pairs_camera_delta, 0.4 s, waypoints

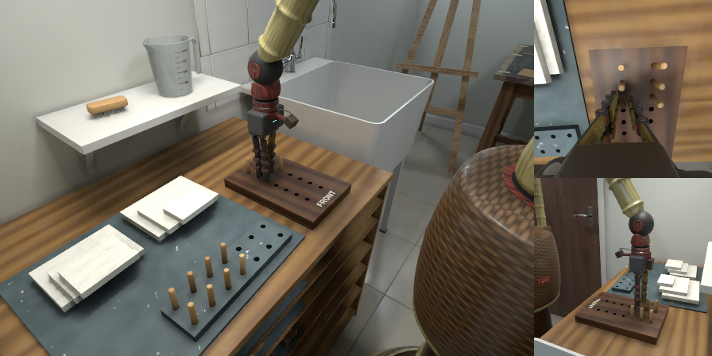R -1 -26 921, 1 83 56, 62 -45 65, 19. Base. Camera 1310, -1 -83 -56

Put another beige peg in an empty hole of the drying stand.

position x=-1 y=-22 z=-21 rotation rx=+0.1 ry=+0.2 rz=-0.3 grip=+11 | base forward=+0 left=-1 turn_left=+0.0
